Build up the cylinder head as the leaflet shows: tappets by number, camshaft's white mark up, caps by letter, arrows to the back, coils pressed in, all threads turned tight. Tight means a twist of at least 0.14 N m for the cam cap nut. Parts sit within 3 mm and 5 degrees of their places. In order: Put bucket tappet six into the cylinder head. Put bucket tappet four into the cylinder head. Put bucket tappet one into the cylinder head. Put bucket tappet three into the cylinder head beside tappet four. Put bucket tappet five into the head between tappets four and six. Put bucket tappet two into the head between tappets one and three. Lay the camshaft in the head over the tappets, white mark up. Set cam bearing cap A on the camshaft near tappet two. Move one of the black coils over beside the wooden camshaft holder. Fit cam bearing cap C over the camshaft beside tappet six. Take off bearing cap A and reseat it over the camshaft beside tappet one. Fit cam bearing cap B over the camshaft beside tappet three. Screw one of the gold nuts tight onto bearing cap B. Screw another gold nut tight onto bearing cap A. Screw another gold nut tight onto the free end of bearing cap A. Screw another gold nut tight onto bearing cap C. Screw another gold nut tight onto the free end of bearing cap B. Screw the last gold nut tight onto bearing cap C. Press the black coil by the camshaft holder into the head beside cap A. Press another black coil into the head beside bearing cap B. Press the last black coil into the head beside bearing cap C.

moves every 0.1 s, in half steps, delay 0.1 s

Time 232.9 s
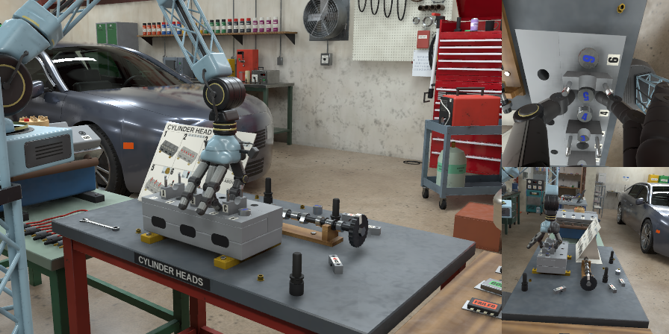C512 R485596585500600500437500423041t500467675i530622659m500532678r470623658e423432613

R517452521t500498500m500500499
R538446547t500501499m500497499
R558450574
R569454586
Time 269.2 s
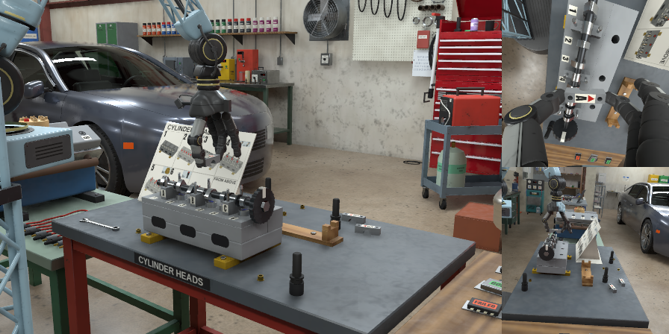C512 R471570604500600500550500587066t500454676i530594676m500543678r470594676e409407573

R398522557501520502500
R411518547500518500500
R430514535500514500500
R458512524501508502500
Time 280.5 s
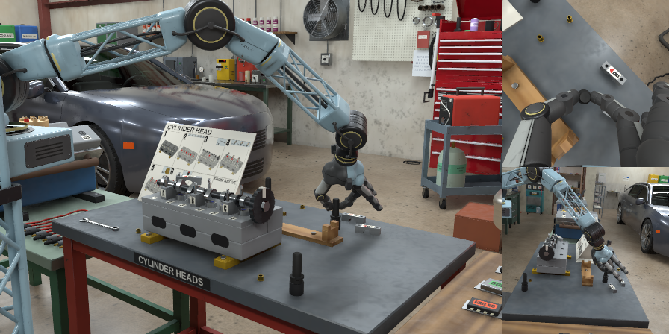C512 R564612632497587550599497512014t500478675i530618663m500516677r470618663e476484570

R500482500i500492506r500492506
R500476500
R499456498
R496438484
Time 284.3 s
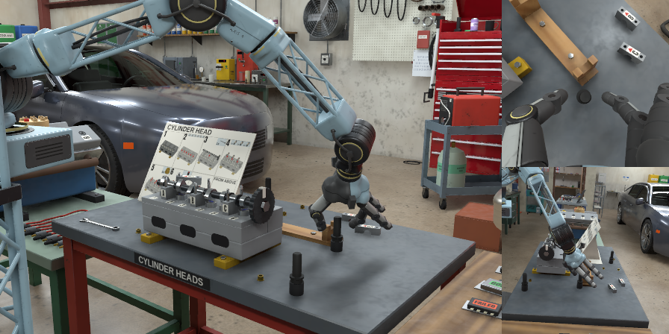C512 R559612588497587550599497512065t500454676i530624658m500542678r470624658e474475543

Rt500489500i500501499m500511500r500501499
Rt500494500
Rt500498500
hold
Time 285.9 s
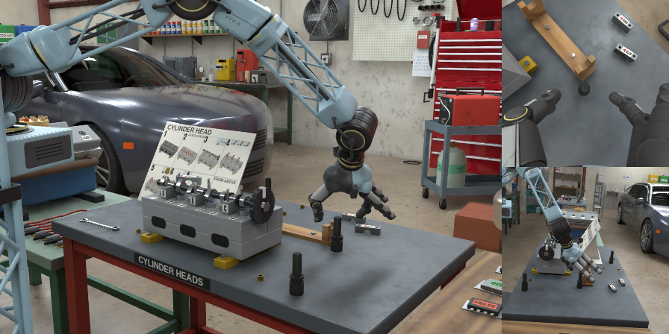C512 R559604583498587550599496512088t500443676i530625657m500554678r470625657e472469541

R518468529494458474500
R525482541492440464500
R529488544491434463500
R529488544489434463500
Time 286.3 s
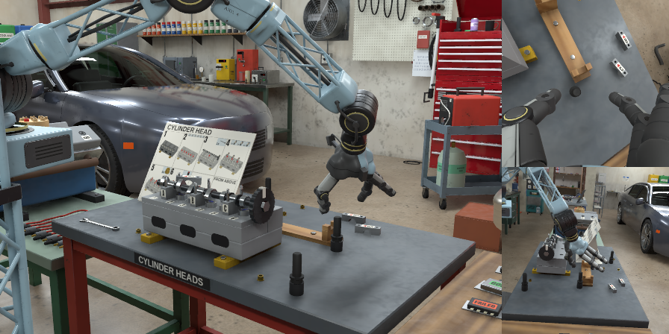C512 R563597589499589546589480541088t500443676i530625657m500554678r470625657e470466544

R529490544489434463500
R529494544489432463500
R530496542488432466500
R529498544487432468500
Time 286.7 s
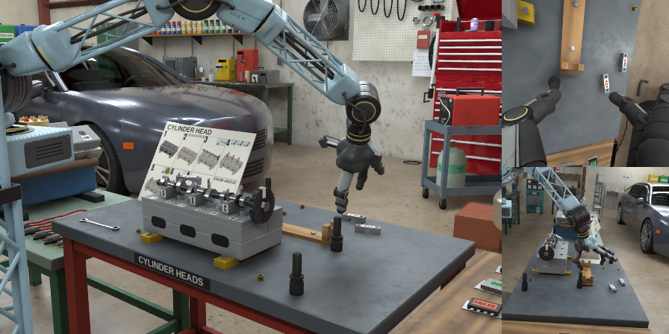C512 R569595598502592539549465580088t500443676i530625657m500554678r470625657e472469548

R527502545487432468500
R529506544487430468500
R528514543486430471500
R529524544484430472500
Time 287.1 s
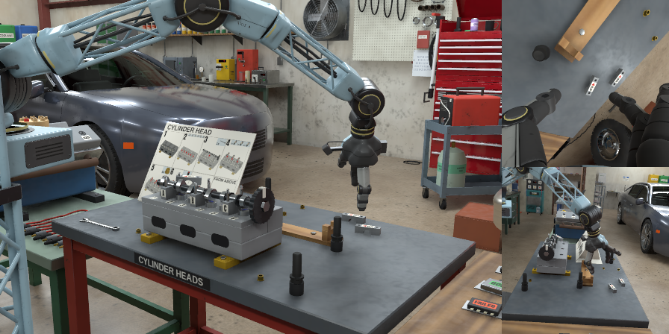C512 R575595607505594532494468595088t500443676i530625657m500554678r470625657e474475554

R529534544485430474500
R527542545486430476500
R528554543484432476500
R525554540485436478500
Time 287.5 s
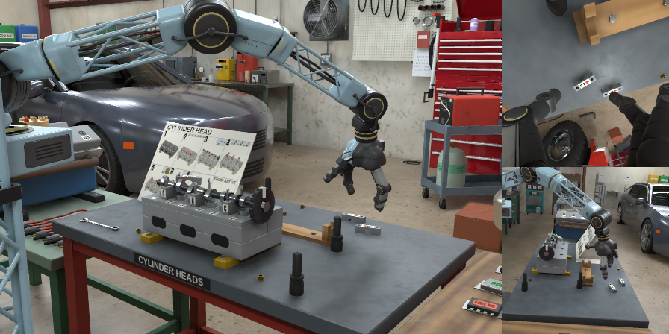C512 R582602616508596525441484579088t500443676i530625657m500554678r470625657e478487562

R519544531487450484500
R515530520491466489500
R508520510
R502514504499496498500
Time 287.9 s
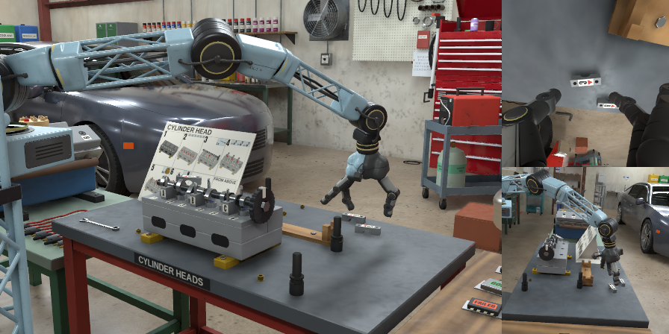C512 R586612623510598519414499551088t500443676i530625657m500554678r470625657e479500570

R500508500
R500506500
hold
R500502500
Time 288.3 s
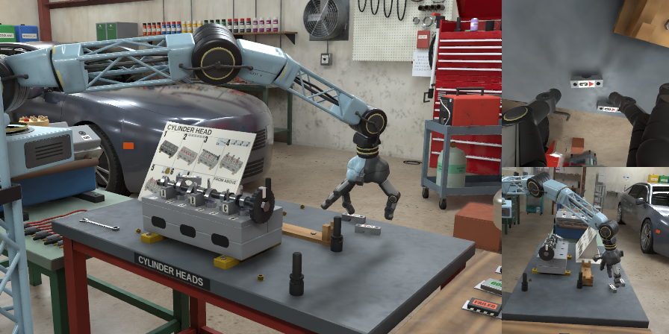C512 R587615624511598519413500549088t500443676i530625657m500554678r470625657e480502570

hold
hold
R498524501502490499500
R497546503502482499500
R497550503500486500500
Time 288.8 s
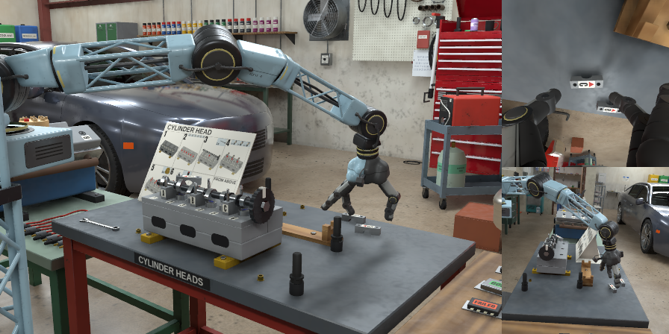C512 R586616624511597520412500547088t500443676i530625657m500554678r470625657e480504570

R500534504500492500500
R498522501
R499518498
R502510499
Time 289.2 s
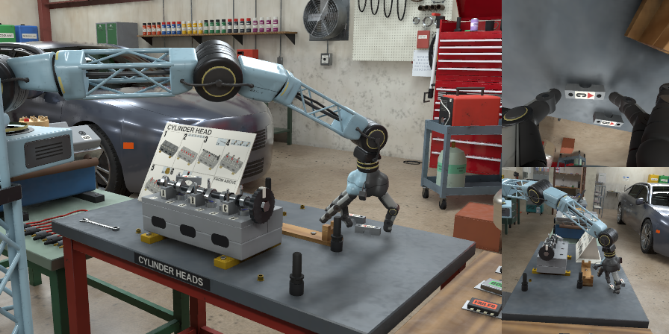C512 R586625624509597521408500540088t500443676i530625657m500554678r470625657e481512571

R500502500
hold
hold
Rt500502500m500498500
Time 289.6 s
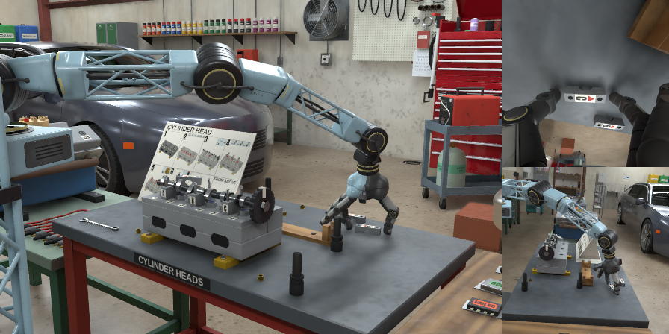C512 R586626624509597521408500540088t500443676i530625657m500555678r470625657e481513571

Rt500505500m500495500
hold
Rt500505500m500495500
Rt500505500m500495500
Rt500505500m500495500
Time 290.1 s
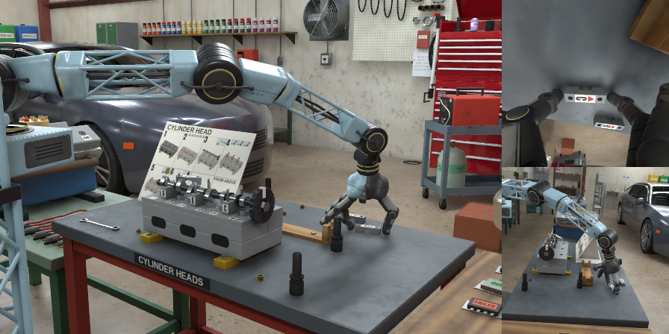C512 R586626624509597521408500540079t500448676i530625657m500550678r470625657e481513571

Rt500505500m500495500
Rt500505500m500495500
Rt500505500m500495500
Rt500501500m500499500
Rt500506499i500498502m500491499r500498502
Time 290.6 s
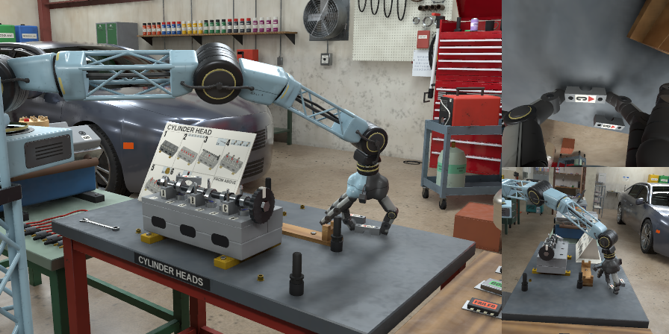C512 R586626624509597521408500540069t500453676i530625657m500546678r470625657e481513571

Rt500512498i500494505m500481497r500494505
Rt500516497i500493506m500475495r500493506
R500496500i500493506r500492506
R500490500t500517497i500492506m500475495r500492506
R500484500i500492506r500492506
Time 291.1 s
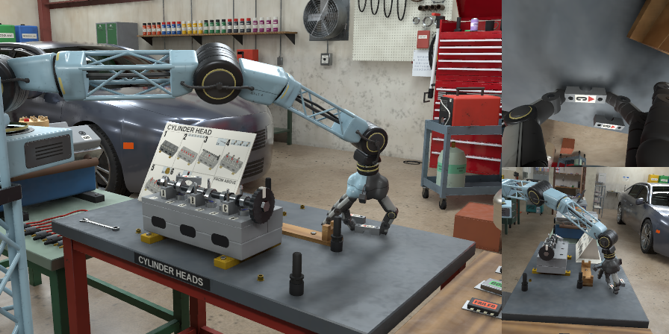C512 R586626624509597521408500540066t500454675i530618663m500544678r470618663e481513571

R497478499i500492506r500492505
R492462497500504500500i500492505r500492505
R484446493498510501500i500495503r500492505
R468436485497518503500r500492505e489408474
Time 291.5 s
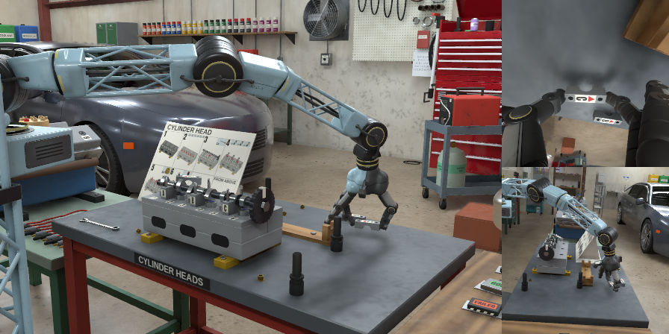C512 R586622624509597521409500541066t500454675i530609670m500544678r470608670e480507570

R448440478498528505500i500496502r500493504e486396456
R439438471498534505500e482392445
R432432469498536505500i500495503e475394443
R427428469496538506500i500495502r500498501e465390460
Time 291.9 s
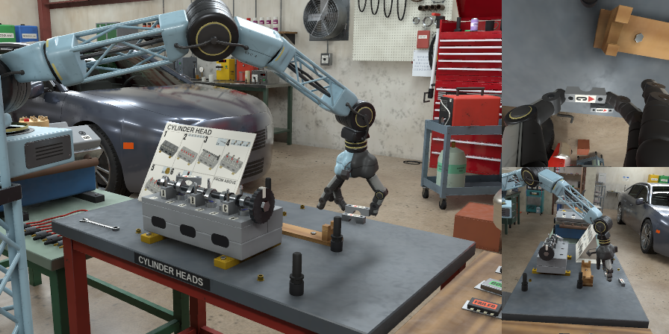C512 R576608619511598517418499558066t500455675i530603672m500544678r470600675e477485561

R424430468496540506500
R426428467496540506500
R424428468498540505500i500496502r500498500
R423428464498542505500
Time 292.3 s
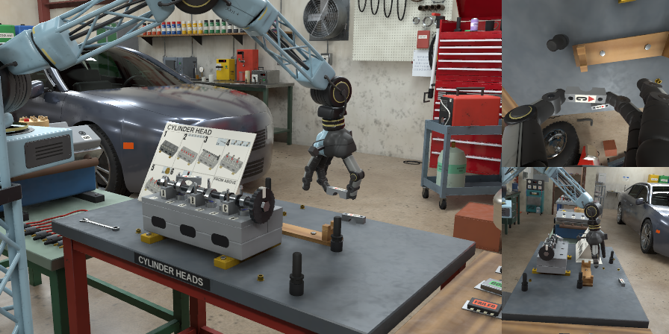C512 R562595613513598512436499577066t500455675i530598675m500544678r470598675e468460556

R416432463497546503500
R411438461495548504500r500498501
R404450459495552504500
R400464456496556502500
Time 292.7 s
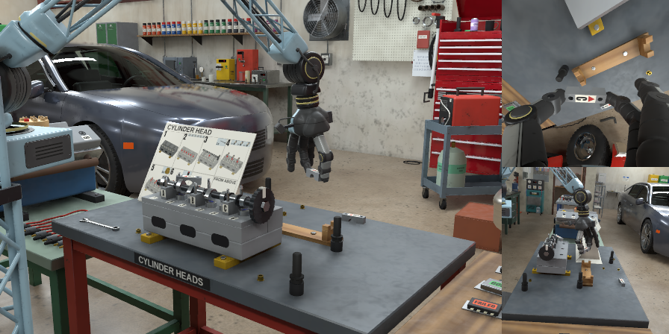C512 R542579604514599505469499595066t500455675i530595676m500544678r470596675e452438558

R398478455497558499500
R395490454497558499500
R394500452497558497500
R394508452497558497500
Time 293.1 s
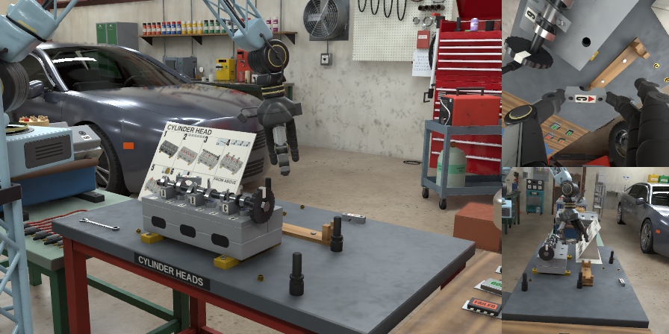C512 R520573594516599498511500599066t500455675i530595677m500544678r470594676e435421565

R398508455498556494500
R405508458498554494500
R422506467498544496500
R443506476497530497500
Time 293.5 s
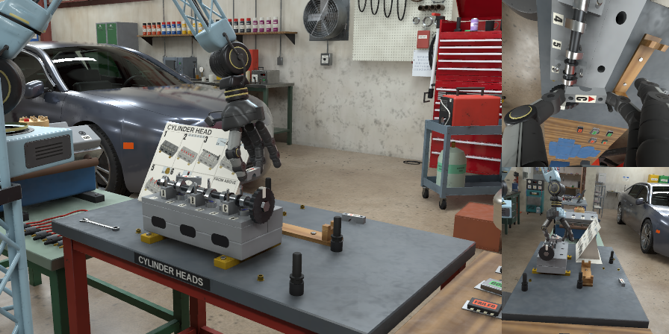C512 R498575584518598490551500586066t500455675i530595677m500544678r470594676e420413573

R471508486497516499500
R492512497
R500512500
R500508500
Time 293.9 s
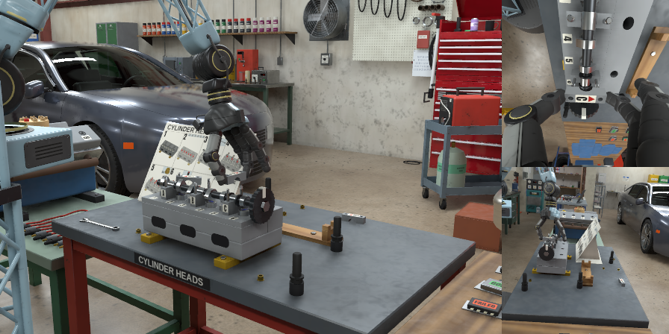C512 R490577581518597486564499577066t500455675i530595677m500544678r470594676e416412577

R500504500
hold
hold
R500500500
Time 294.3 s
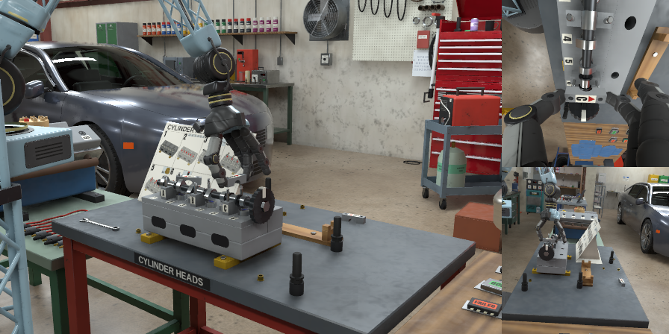C512 R491578581517597486563500577066t500455675i530595677m500544678r470594676e417412578

hold
hold
R499504498503502501500
R499508498505502502500
R499510498
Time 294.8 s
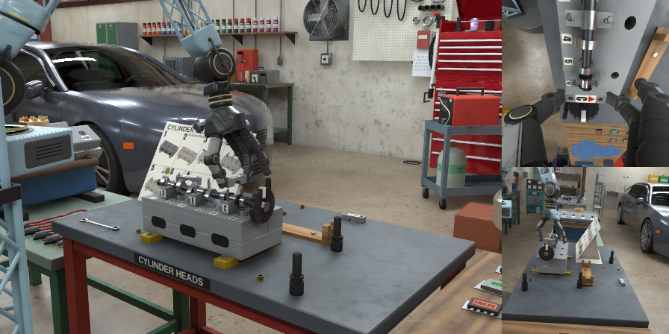C512 R490578580517598486564500577066t500455675i530595677m500544678r470594676e418413578

R500510500503500501500
R498510501501500502500
R499508498
hold
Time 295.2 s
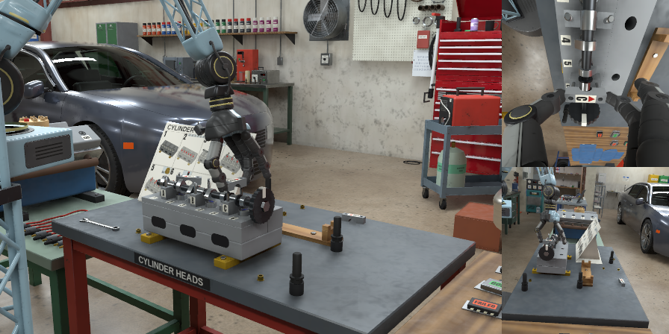C512 R490581580516598488564499577066t500455675i530595677m500544678r470594676e420414576

hold
R498500501
hold
hold
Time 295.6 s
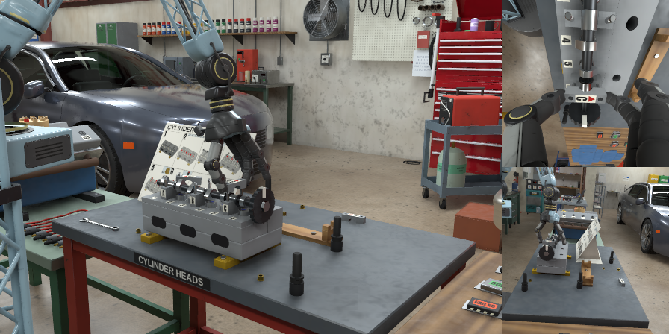C512 R490581580516598488564499577066t500455675i530595677m500544678r470594676e420414576

hold
R500508500
R502516499
R502520499
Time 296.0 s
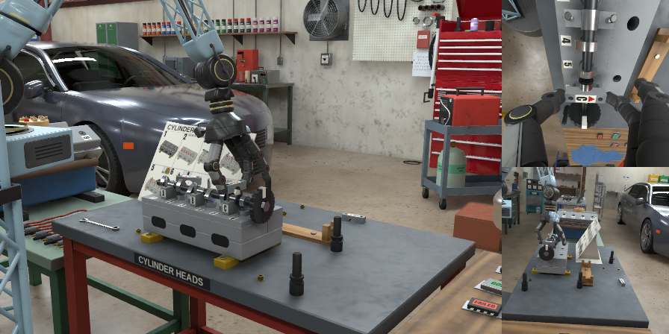C512 R490583580515598488564499577066t500455675i530595677m500544678r470594676e421414577

R500520500
R500520500
R500518500
R500512500
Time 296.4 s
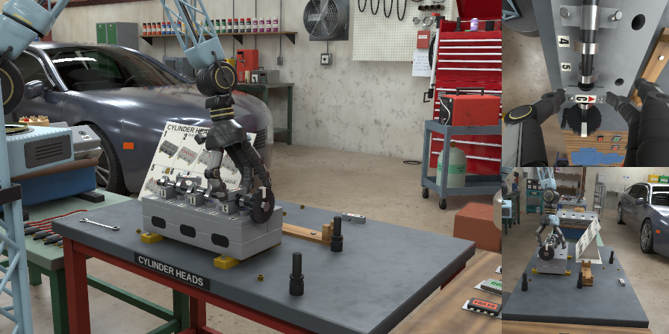C512 R491587580515598488564499577066t500455675i530595677m500544678r470594676e424417578

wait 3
Rt500508499m500487498
R500500500t500501500m500499500
R500498500t500499500m500501500
R499492498
